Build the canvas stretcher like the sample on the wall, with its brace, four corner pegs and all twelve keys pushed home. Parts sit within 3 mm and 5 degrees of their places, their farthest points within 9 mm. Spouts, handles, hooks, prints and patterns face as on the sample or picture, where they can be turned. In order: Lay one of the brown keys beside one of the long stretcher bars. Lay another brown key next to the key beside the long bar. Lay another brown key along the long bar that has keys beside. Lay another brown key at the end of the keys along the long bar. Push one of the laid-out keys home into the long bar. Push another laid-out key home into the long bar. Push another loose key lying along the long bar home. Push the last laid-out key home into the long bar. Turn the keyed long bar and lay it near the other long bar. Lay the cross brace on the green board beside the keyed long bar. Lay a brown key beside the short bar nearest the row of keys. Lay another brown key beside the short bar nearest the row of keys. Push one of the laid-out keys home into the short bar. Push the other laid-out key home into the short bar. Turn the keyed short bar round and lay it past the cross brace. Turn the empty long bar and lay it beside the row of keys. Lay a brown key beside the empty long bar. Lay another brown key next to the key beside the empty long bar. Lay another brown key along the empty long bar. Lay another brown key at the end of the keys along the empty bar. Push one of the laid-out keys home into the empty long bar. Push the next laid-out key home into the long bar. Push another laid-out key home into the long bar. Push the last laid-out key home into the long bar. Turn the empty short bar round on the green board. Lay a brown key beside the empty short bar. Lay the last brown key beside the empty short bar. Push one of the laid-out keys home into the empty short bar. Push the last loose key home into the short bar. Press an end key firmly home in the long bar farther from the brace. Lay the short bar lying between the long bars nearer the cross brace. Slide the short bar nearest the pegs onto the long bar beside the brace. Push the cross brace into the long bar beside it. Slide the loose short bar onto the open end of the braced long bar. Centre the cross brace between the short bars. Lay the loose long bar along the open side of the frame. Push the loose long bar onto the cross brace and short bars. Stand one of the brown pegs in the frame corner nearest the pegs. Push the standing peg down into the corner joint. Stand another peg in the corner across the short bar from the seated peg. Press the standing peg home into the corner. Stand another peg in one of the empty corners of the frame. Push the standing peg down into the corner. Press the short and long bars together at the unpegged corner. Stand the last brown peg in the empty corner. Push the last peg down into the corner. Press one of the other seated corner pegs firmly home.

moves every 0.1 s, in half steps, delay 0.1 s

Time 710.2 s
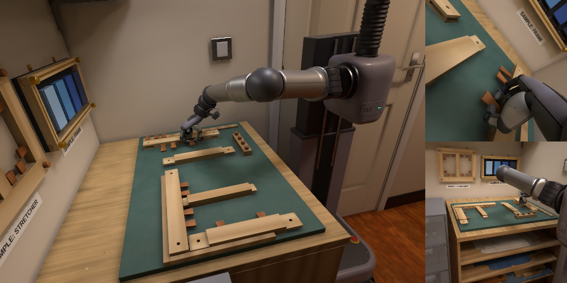C527 R472604452501600496401500484005t515526591i515551592m505537557r492535550e532539400

Rt500496500i500504500
Rt500494501i499508500m500500502r500499502
Rt500496500m500499504r500499504
hold
Rm500500503r500500503
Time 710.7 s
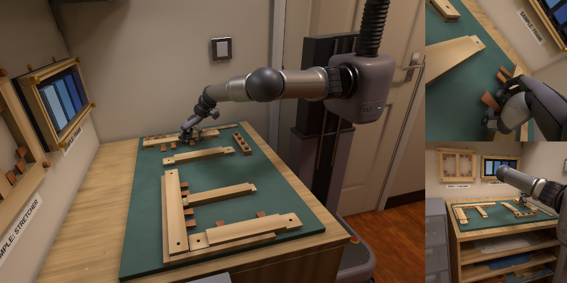C527 R472604452501600496401500484015t514520591i514559592m505536560r492534554e532539400

hold
R501496499
R501490499
R501478499
R500462500
R494448505
